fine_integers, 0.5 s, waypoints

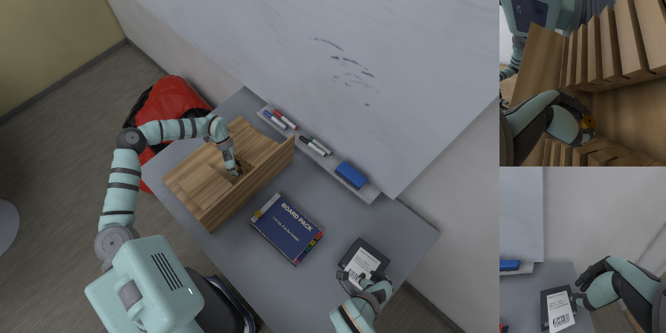R 549 -300 1036, 32 39 -86, 77 -64 0, 12, tips 13 27 104, 18 52 105, 4 52 105. L 576 256 830, 34 -25 -91, 64 77 3, 17, tips 13 -25 104, 21 -56 106, 5 -52 105. Base. Camera 307 -203 1872, 26 37 -89, 72 -69 -8
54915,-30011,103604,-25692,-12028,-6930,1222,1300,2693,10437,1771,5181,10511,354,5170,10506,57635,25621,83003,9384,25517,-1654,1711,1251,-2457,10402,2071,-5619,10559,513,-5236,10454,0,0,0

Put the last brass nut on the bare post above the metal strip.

54935,-29999,103608,-25688,-12021,-6930,1252,1292,2671,10440,1769,5187,10509,356,5180,10506,57500,25662,84438,9397,25542,-1693,228,1452,-3257,10202,1920,-4973,10391,509,-4962,10360,8,15,0
